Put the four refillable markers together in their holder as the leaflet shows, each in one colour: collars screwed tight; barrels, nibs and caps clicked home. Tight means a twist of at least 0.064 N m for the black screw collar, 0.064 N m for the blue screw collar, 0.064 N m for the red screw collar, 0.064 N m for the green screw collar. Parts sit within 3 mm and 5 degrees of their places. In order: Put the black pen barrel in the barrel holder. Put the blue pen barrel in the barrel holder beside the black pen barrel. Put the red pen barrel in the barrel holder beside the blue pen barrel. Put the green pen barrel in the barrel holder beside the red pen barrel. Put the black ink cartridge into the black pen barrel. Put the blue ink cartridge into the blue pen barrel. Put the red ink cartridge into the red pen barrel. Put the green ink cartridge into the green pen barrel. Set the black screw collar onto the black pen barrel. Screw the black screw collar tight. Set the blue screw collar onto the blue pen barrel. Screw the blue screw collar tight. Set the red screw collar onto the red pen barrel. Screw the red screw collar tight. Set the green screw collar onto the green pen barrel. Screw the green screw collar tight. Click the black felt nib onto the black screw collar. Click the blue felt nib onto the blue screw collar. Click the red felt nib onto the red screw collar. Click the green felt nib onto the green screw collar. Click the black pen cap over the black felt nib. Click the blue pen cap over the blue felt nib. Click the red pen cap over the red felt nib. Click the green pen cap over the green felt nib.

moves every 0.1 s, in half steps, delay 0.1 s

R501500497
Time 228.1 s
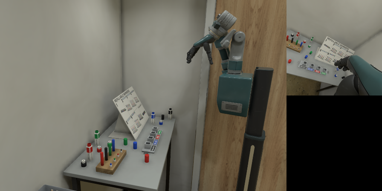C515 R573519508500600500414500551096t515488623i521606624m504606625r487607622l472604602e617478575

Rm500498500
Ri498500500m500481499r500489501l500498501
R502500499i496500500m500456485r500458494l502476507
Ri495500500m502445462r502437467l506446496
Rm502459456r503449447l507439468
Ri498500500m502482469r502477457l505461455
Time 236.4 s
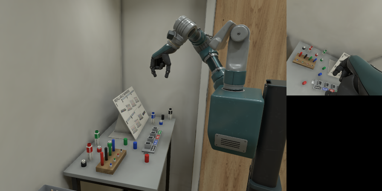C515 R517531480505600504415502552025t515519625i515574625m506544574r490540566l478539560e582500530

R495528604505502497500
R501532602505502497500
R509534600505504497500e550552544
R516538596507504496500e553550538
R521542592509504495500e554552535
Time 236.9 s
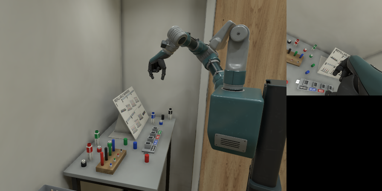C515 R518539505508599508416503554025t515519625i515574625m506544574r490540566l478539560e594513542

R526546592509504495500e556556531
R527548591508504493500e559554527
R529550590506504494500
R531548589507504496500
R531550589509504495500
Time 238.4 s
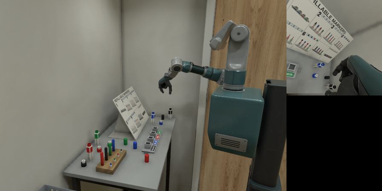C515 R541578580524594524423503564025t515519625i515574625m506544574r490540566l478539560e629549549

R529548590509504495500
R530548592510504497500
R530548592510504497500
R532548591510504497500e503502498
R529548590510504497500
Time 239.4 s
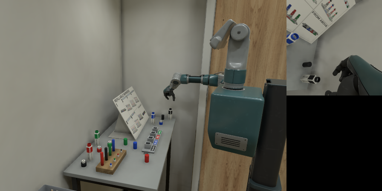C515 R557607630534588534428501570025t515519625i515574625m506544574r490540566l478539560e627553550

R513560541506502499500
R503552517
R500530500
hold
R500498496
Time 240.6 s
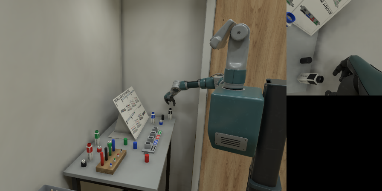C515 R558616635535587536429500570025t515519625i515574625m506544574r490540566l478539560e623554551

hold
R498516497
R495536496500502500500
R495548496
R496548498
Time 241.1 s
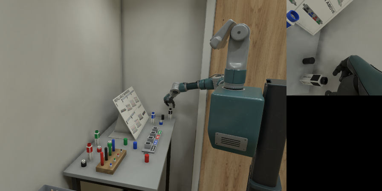C515 R557622635535587535429500571025t515519625i515574625m506544574r490540566l478539560e621556552

R500544496
R502536496
R502522496
hold
R500498496
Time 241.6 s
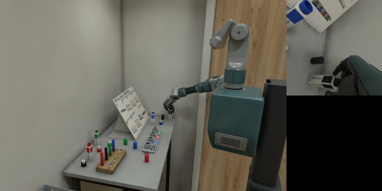C515 R557630635535587535429500571025t515519625i515574625m506544574r490540566l478539560e619558552

hold
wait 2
Rt500507500i500496501
hold
Rt500506500i500495500
Rt500505500i500493500
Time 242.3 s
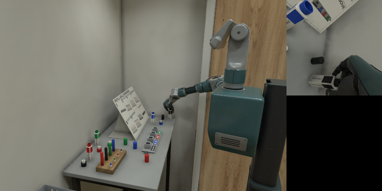C515 R557630635535587535429500571016t515526625i515570626m506543574r490540566l478539560e619558552

Rt500505500i500493500
Rt500505500i500494500
Rt500505500i500493500
Rt500503499i500495499
Rt501508497i502490497m500500498r500500498l501500498
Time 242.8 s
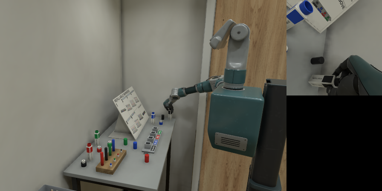C515 R557630635535587535429500571010t515529625i515564627m506544574r490540566l478539560e619558552

Rt501513496i502486495m500500497r500500497
R500484496t501514496m500500497r500500497l501500497
R499460494t502515496m500500497r500500497
R494436478500498500500m500500497r500500497l500500498
R484426454500494500500t501514496m500500497r500500497l500500498
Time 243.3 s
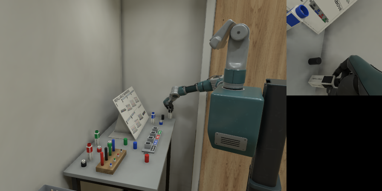C515 R556623633535587535429500570010t515529624i515563625m506544570r490540562l479540556e621556552

R471436426500492500500i502487496m500500497r500500497l500500498
R463462405498488501500
R460484396498488501500m500500497r500501497l500501498
R459496394497486499500
R458500392499486498500m500500497l500501498
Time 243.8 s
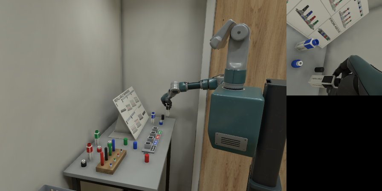C515 R547614611531587538422500563010t515529624i515563626m506544566r490541558l479540553e628555550

R458498392500486500500m500500497r499501498l500501498
R458498392498488501500
R458498392497488499500
R458498392497486499500m500501499r500502499
R458498392500486500500
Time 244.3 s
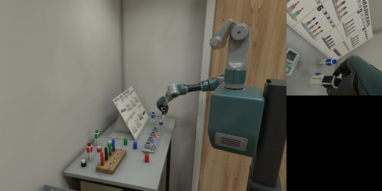C515 R536614583526587541415500553010t515529624i515563626m506544563r490542556l478541551e626556551

R460498391500486500500
R459498394500486500500
R459496394500486500500
R459498394499488498500
R458498392499488498500
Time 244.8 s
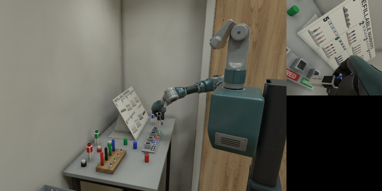C515 R524614554521587544409501541010t515529624i515563626m506545563r490543556l478541551e614557553

R458498392500486500500
R459498394502486499500
R461498393502486499500
R459498394502486499500
R460498396500488500500
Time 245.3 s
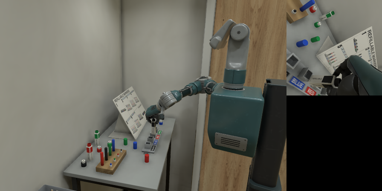C515 R514613529516587548405500531010t515529624i515563626m506545563r490543556l478541551e591560553

R466504413500490500500
R476514437502492499500
R488518465
R497512483500498500500
Re486424499
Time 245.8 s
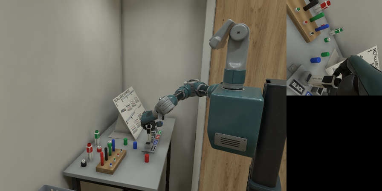C515 R508616515513586549403501525010t515529624i515563626m506545563r490543556l478541551e577564550

Re488422500
Re484424500
hold
hold
hold
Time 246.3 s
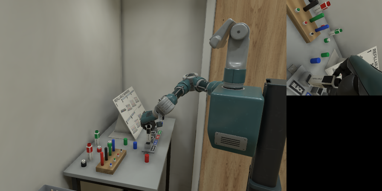C515 R508616515513586549403500525010t515529624i515563626m506545563r490543556l478541551e575554550

R501500502
R500504500
R498508501498500501500
R498510501499502503500
R498508504
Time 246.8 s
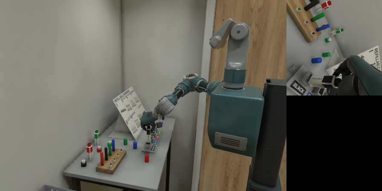C515 R507618516513587548403500525010t515529624i515563626m506545563r490543556l478541551e576555550

R498508501499500503500
R498508501499500503500
R502510499
R501510497
R500508496
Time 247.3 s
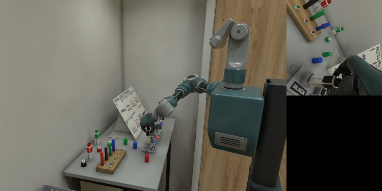C515 R507621517511587548403498526010t515529624i515563626m506545563r490543556l478541551e576557550

R501508497
R501510497
hold
R501504497
hold
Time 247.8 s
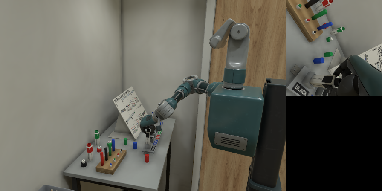C515 R507622517511587548403498526010t515529624i515563626m506545563r490543556l478541551e576558550

hold
hold
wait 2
R502500499
hold
hold
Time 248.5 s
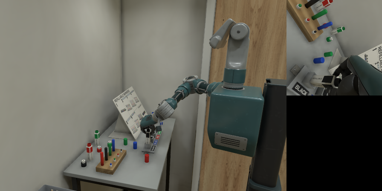C515 R507623517511587548403498526010t515529624i515563626m506545563r490543556l478541551e576558550

hold
R502508496t502522493i504479493m500500501r500500501
R502518496t503531488i505471487
R501526497t503531487i505470486
R501530497
R502532496t504530488i504469486m500500499r500500499e497510499
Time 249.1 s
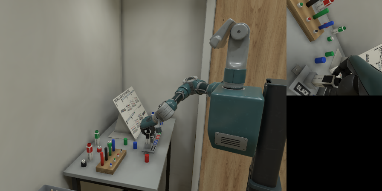C515 R507626517511587548403497526008t514531624i517563626m506545563r490543557l478541551e575560550

R503534498
R503530498
hold
hold
R503506498t503516495i503484494
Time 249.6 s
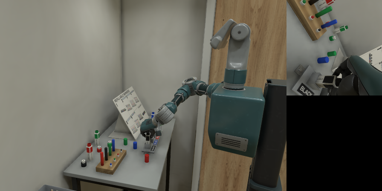C515 R507628517511587549404497526009t513531624i515563625m506545562r490543556l478541551e575561549

R503498498t501500500i500499500
R503496498t500499500i500501500
Rt500498500i500501500
R502498496t499498500i500501500
R501494497t499498500i500502500
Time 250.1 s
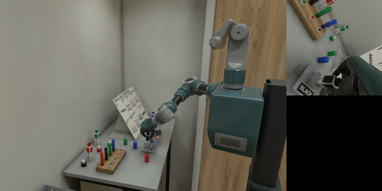C515 R507628517511587548403498526012t514528624i515566626m506545562r490543556l478541551e575561549

R501472497t500493500i500508500m500499504r500499504l500500502
R502450503t501492500i500510499l500499503
R506448534495502503500t502493500i500507499m500500506r500498507l501498506
R509462569489504505500i500502500m500500506e589472523
R514478597485504507500t501499500m500500506r500501503l500500503e611482521
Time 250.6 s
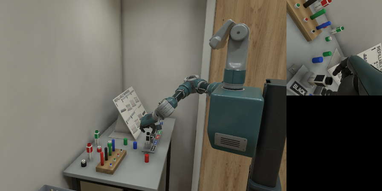C515 R508620521511588546404498527025t514520624i515575625m506544568r490541562l478540556e585556552

R516490607485504507500m500499505r500500502l500500502e614492515
R517496609485506507500r500500502l500500502e605498507
R517496609483506506500
R515494610483506506500r500499501
R516494612484506508500r500499501
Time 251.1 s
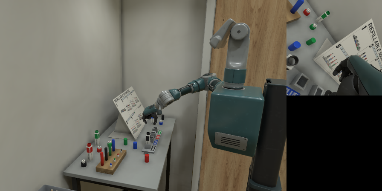C515 R512617549508594532405498531025t515519624i515575626m506543574r490541565l478539559e610554554

R517496609484506508500
R518496611484504505500
R516494612484504505500
R515494610484506505500
R517496609484506505500
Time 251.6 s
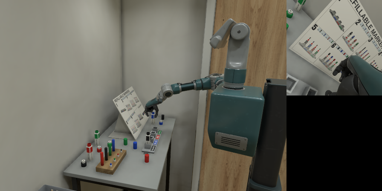C515 R516617579505599517407498536025t515519624i515575626m506543574r490540566l478539559e617555553

R517496609484506505500
R517496609485506507500
R515496601487506506500
R513508576490504503500
R507516547494502501500e465500505
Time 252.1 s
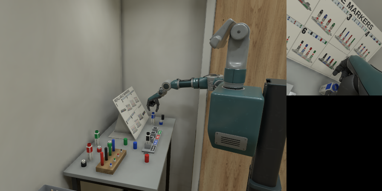C515 R520617607501600501409500541025t515519624i515575626m506543574r490540566l478539559e611556554

R505514520
hold
R502498496500500500500
hold
hold
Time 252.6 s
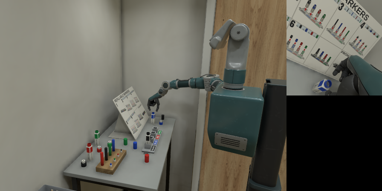C515 R520619611500600500409500541025t515519624i515575626m506543574r490540566l478539559e608556554

hold
hold
R500512500
R501528502500502500500
R501536502
R501534497
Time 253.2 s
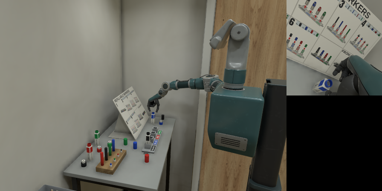C515 R520624611501600500409501542025t515519624i515575626m506543574r490540566l478539559e607558554

R502532496
R501528495
R501516497
hold
hold
